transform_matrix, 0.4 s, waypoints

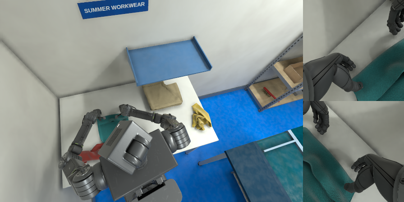R 508 -55 29, -7 7 -99, 100 -5 -7, 43, tips 12 11 105, 18 67 106, 3 67 106, -11 67 102, -23 69 92. L 551 116 28, -10 -5 -99, -96 26 8, 43, tips 13 -12 104, 18 -67 105, 3 -67 106, -10 -67 102, -23 -68 91. Base. Camera -27 23 1214, 39 -25 -88, -45 -89 6
right matrix: 0.057 0.996 -0.070 0.508 0.996 -0.052 0.073 -0.055 0.069 -0.074 -0.995 0.029; gripper: 0.043; thumb: 0.012 0.011 0.105; index: 0.018 0.067 0.106; middle: 0.003 0.067 0.106; ring: -0.011 0.067 0.102; little: -0.023 0.069 0.092
left matrix: -0.250 -0.963 -0.097 0.551 -0.966 0.256 -0.046 0.116 0.069 0.082 -0.994 0.028; gripper: 0.043; thumb: 0.013 -0.012 0.104; index: 0.018 -0.067 0.105; middle: 0.003 -0.067 0.106; ring: -0.010 -0.067 0.102; little: -0.023 -0.068 0.091
base: 0.000 0.000 0.000

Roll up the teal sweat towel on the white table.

right matrix: 0.058 0.996 -0.073 0.508 0.996 -0.052 0.073 -0.055 0.069 -0.077 -0.995 0.014
left matrix: -0.251 -0.963 -0.096 0.553 -0.966 0.256 -0.045 0.116 0.068 0.081 -0.994 0.015; gripper: 0.042; thumb: 0.013 -0.011 0.104; little: -0.023 -0.069 0.091
